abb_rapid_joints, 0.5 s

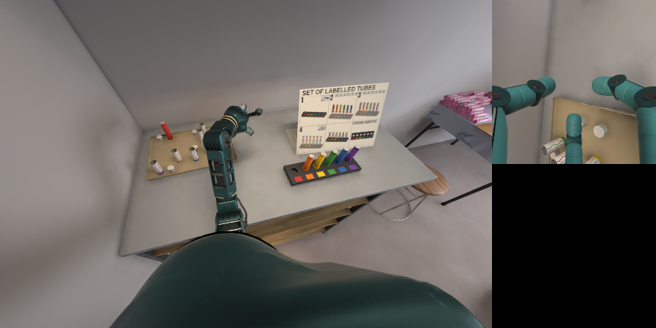R joints 8 28 116 -35 -61 -160, 622 -185 189, 58 -46 -68, -54 41 -74, 46, tips 0 -31 152, 27 16 152, -27 16 152. Torso joints 605. Base. Head -18 53. Camera 100 -23 641, 56 -19 -80, -32 -95 0
MoveAbsJ [7.8,27.7,115.7,-35.0,-61.4,-160.3], vmax, fine, tool0;
g_MoveTo 46.1;
Set_thumb [0.0,-31.4,152.5];
Set_index [26.9,15.5,152.4];
Set_middle [-27.4,15.8,152.5];
Set_torso [605.0];
Set_base [0.0,0.0,0.0];
Set_head [-18.4,53.5];

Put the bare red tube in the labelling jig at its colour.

MoveAbsJ [-2.8,32.7,105.7,-35.5,-56.2,-157.4], vmax, fine, tool0;
g_MoveTo 46.5;
Set_index [26.9,15.4,152.5];
Set_middle [-26.8,15.3,152.4];
